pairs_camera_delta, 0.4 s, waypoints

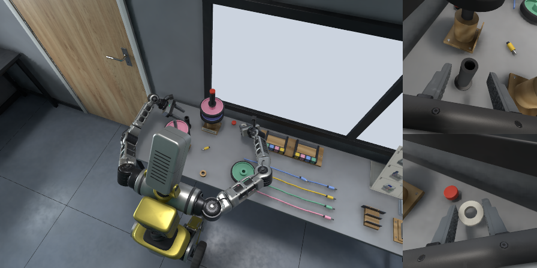R 278 -55 1587, -23 -31 92, 95 -27 15, 39. L -126 -121 1562, 79 45 42, -20 84 -51, 58. Base. Camera 1386, -2 -53 -85

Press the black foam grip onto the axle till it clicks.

R: position x=-8 y=-13 z=-29 rotation rx=-0.1 ry=+0.0 rz=-0.3 grip=-10 | L: rotation rx=-0.1 ry=-0.1 rz=+0.0
